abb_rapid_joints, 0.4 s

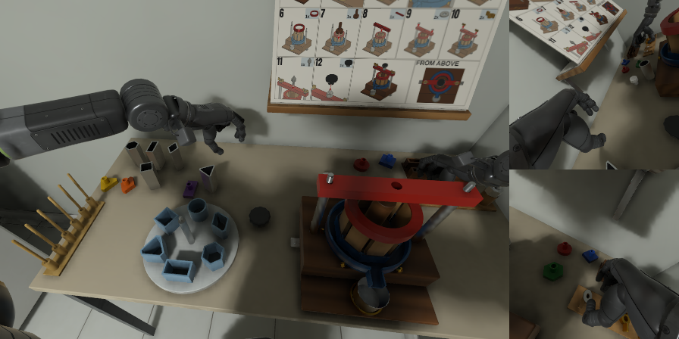R joints 51 31 -27 65 58 -65 -2, 641 -271 51, -5 26 -96, 98 22 1, 23, tips 17 21 106, 17 73 107, 6 43 75, -10 40 67, -21 39 60. L joints 94 69 -95 112 76 -34 15, 520 232 182, 21 -15 -97, -80 55 -26, 44, tips 15 -17 125, 23 -77 126, 6 -76 125, -10 -41 66, -21 -39 60. Torso joints 253. Base. Head 18 43. Camera 109 26 580, 64 22 -74, 30 -95 -2
T_ROB_R: MoveAbsJ [51.3,31.5,-26.9,65.2,58.3,-64.9,-1.7], vmax, fine, tool0;
T_ROB_R: g_MoveTo 22.9;
T_ROB_R: Set_thumb [16.8,20.5,106.2];
T_ROB_R: Set_index [16.8,73.3,107.1];
T_ROB_R: Set_middle [6.4,43.5,74.7];
T_ROB_R: Set_ring [-9.7,40.2,66.6];
T_ROB_R: Set_little [-21.5,39.1,59.8];
T_ROB_L: MoveAbsJ [94.3,68.8,-94.6,111.9,76.5,-34.5,15.1], vmax, fine, tool0;
T_ROB_L: g_MoveTo 44.4;
T_ROB_L: Set_thumb [14.8,-17.0,124.6];
T_ROB_L: Set_index [23.4,-76.6,125.7];
T_ROB_L: Set_middle [5.9,-76.1,125.2];
T_ROB_L: Set_ring [-9.9,-40.6,66.0];
T_ROB_L: Set_little [-21.1,-38.8,60.0];
Set_torso [252.6];
Set_base [0.0,0.0,0.0];
Set_head [17.7,43.4];

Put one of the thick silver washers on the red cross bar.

T_ROB_R: MoveAbsJ [50.8,31.3,-28.6,64.2,58.5,-62.8,-0.8], vmax, fine, tool0;
T_ROB_R: g_MoveTo 22.7;
T_ROB_R: Set_thumb [15.9,20.8,106.2];
T_ROB_R: Set_index [16.8,73.4,107.2];
T_ROB_R: Set_middle [6.6,43.5,74.2];
T_ROB_R: Set_ring [-9.7,40.5,66.1];
T_ROB_R: Set_little [-20.9,38.8,59.8];
T_ROB_L: MoveAbsJ [96.0,68.9,-96.8,111.7,77.0,-33.7,14.8], vmax, fine, tool0;
T_ROB_L: g_MoveTo 44.2;
T_ROB_L: Set_thumb [14.7,-17.1,124.6];
T_ROB_L: Set_index [23.4,-76.7,125.7];
T_ROB_L: Set_middle [5.9,-76.0,125.2];
T_ROB_L: Set_ring [-9.9,-40.7,66.0];
T_ROB_L: Set_little [-20.8,-38.7,60.0];
Set_base [-0.1,0.1,0.0];
Set_head [17.6,43.5];
